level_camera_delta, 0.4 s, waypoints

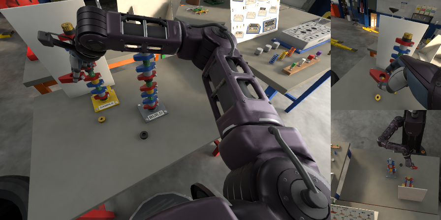R -273 268 341, -45 87 -22, -45 -1 89, 12, tips 13 22 104, 14 57 105, 6 38 53, -8 36 47, -18 36 43. Base. Head -28 52. Camera 1265, 0 79 61, 100 0 0

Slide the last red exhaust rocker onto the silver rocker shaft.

R621385547500495500488t503521493i502480493m500500500r500499501l500500500 B500500500 E500500
